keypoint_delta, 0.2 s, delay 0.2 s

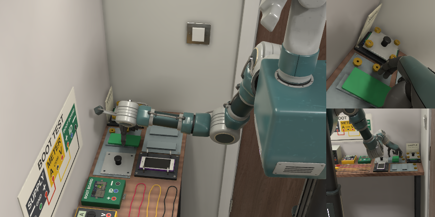R -140 1069 1198, -12 99 2, 15 -1 99, 68, tips 15 5 124, 24 88 125, 6 88 125, -10 40 66, -22 39 59. Base. Camera 1108, 0 62 79, 100 0 0

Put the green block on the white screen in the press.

R495507506498499506496499497t500499500i500500500m500500500r500500500l501500499 B500500500
